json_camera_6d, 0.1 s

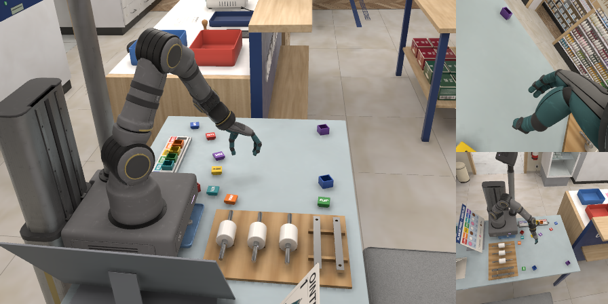R 50 -2 1474, 4 86 51, 100 -6 1, 52, tips 12 7 104, 18 72 105, 3 72 105. Base. Camera 1682, -5 -86 -51
{"arm": {"position": [0.050, -0.002, 1.474], "rotation": [-0.035, -0.510, 0.859, 0.998, -0.056, 0.008], "gripper": 0.052, "thumb": [0.012, 0.007, 0.104], "index": [0.018, 0.072, 0.105], "middle": [0.003, 0.072, 0.105]}, "base": [0.000, 0.000, 0.000]}

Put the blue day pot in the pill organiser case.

{"arm": {"position": [0.114, 0.005, 1.454], "rotation": [-0.087, -0.505, 0.858, 0.995, -0.083, 0.052], "gripper": 0.052, "thumb": [0.012, 0.007, 0.104], "index": [0.018, 0.072, 0.105], "middle": [0.004, 0.072, 0.105]}, "base": [0.000, 0.000, 0.000]}
